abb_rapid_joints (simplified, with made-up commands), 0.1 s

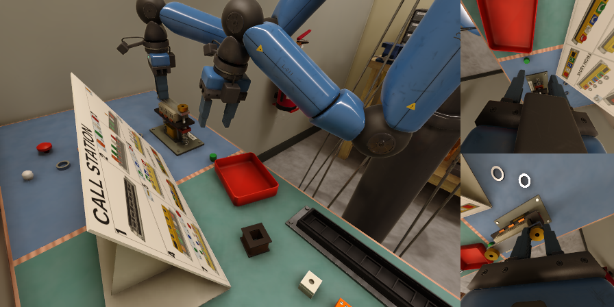R joints -10 33 74 0 -107 165, 616 -123 136, 0 0 -100, 42 -91 0, 29. L joints -22 2 123 0 -111 133, 440 72 158, 22 -9 -97, 91 38 17, 50. Torso joints 800. Base. Camera 404 579 440, -1 -80 -60, -100 -2 5
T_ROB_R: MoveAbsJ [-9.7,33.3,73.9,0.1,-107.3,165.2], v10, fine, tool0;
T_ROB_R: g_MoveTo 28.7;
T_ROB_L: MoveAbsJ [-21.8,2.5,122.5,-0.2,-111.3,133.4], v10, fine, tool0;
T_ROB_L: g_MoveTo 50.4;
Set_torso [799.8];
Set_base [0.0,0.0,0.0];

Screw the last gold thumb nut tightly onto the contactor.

T_ROB_R: MoveAbsJ [-9.7,33.2,74.0,0.1,-107.3,167.4], v10, fine, tool0;
T_ROB_R: g_MoveTo 44.6;
Set_base [-0.1,-0.1,0.0];
